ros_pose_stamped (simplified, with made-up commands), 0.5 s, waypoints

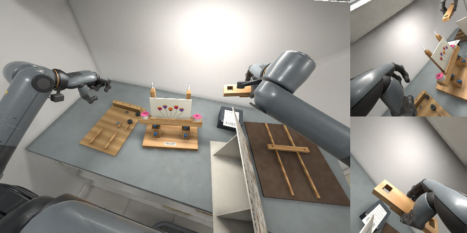R 617 -117 343, 27 -13 -95, 95 19 24, 33, tips 17 21 124, 26 71 125, 6 71 124, -15 71 121. L 471 431 299, 25 -8 -96, -91 32 -26, 19, tips 17 -21 108, 26 -71 109, 6 -43 74, -13 -40 67. Base. Head 17 49. Camera 125 23 684, 63 19 -75, 29 -96 0
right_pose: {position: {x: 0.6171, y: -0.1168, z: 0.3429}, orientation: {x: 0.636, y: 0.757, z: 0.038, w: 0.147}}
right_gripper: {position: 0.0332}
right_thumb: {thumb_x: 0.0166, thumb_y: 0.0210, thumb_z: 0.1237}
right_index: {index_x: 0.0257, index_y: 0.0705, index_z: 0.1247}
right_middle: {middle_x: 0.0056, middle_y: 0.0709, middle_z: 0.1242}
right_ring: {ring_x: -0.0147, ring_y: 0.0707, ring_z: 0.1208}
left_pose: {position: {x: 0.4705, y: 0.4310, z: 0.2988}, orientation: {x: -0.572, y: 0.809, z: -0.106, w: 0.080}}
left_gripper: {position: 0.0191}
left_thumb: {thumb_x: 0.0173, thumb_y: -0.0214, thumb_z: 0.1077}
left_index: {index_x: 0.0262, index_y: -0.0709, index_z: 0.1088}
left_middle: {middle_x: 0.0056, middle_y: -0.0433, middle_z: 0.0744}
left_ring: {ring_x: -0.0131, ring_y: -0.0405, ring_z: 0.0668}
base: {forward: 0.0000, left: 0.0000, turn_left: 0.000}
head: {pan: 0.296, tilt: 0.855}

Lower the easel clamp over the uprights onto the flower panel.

right_pose: {position: {x: 0.6108, y: 0.0677, z: 0.3746}, orientation: {x: 0.634, y: 0.769, z: 0.016, w: 0.079}}
right_gripper: {position: 0.0183}
right_thumb: {thumb_x: 0.0236, thumb_y: 0.0690, thumb_z: 0.1007}
right_index: {index_x: 0.0237, index_y: 0.0416, index_z: 0.1137}
right_middle: {middle_x: 0.0056, middle_y: 0.0560, middle_z: 0.1191}
right_ring: {ring_x: -0.0147, ring_y: 0.0641, ring_z: 0.1197}
left_pose: {position: {x: 0.4702, y: 0.4312, z: 0.2988}, orientation: {x: -0.572, y: 0.809, z: -0.107, w: 0.080}}
left_gripper: {position: 0.0193}
left_thumb: {thumb_x: 0.0174, thumb_y: -0.0213, thumb_z: 0.1081}
left_index: {index_x: 0.0261, index_y: -0.0715, index_z: 0.1091}
left_middle: {middle_x: 0.0056, middle_y: -0.0433, middle_z: 0.0745}
left_ring: {ring_x: -0.0131, ring_y: -0.0407, ring_z: 0.0664}
